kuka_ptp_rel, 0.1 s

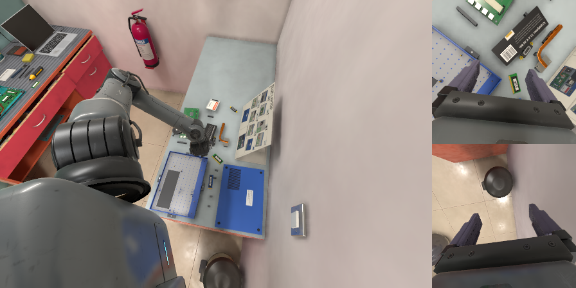R joints -34 60 -43 135 -6 -65 -167, 115 -223 160, 12 4 -99, 87 -49 9, 94. L joints -11 68 -38 108 -41 -60 6, 253 474 114, 12 41 -90, 99 -2 13, 91. Torso joints 648. Base. Head 70 63. Camera 181 59 961, 15 43 -89, 94 -33 0

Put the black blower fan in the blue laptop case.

L: PTP_REL {A1 -2.04, A2 2.99, A3 -1.41, A4 -1.31, A5 5.79, A6 3.86, A7 -2.25}
L: GRIP(76.3)
